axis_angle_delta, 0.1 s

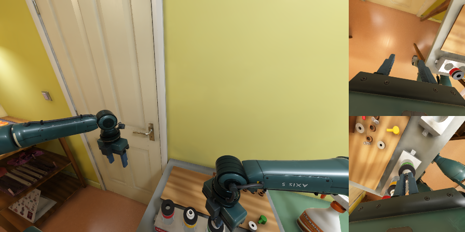R 343 -38 142, 0 0 -100, -71 -70 0, 9. L 402 380 190, 1 0 -100, 0 -100 0, 62. Base. Camera 117 28 589, 86 28 -42, 31 -95 0

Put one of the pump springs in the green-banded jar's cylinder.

right position: 0.0 0.0 0.0; rotation: 0.79 -0.60 0.13 0.1; gripper: 2.4
left position: 0.0 0.0 0.0
base: 0.0 0.0 0.0
